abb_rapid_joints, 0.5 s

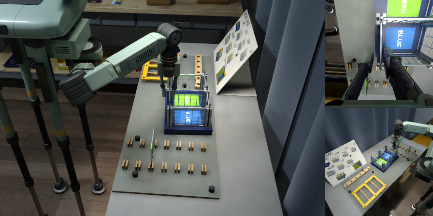R joints 83 108 -64 119 -61 101 -50, 573 -113 1001, 0 1 -100, 100 6 0, 23. Torso joints 610. Base. Camera 636 -1171 1767, -6 78 -62, 100 8 0
MoveAbsJ [83.3,108.5,-64.3,119.2,-60.7,101.5,-50.2], vmax, fine, tool0;
g_MoveTo 23.0;
Set_torso [609.9];
Set_base [0.0,0.0,0.0];

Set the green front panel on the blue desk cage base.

MoveAbsJ [95.9,107.0,-65.7,114.8,-63.6,103.6,-65.7], vmax, fine, tool0;
Set_torso [608.9];
